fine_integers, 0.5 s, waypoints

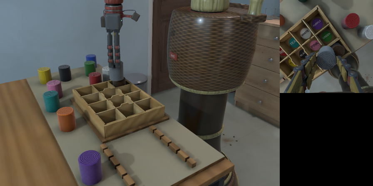R 480 22 950, 1 -1 -100, -45 -89 0, 54. Base. Camera 757 877 1257, -36 -81 -45, -91 41 0
47964,2246,95036,30513,-7321,194,5429,0,0,0

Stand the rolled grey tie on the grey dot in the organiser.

44623,5508,93989,30336,-8020,84,4982,-1,3,2
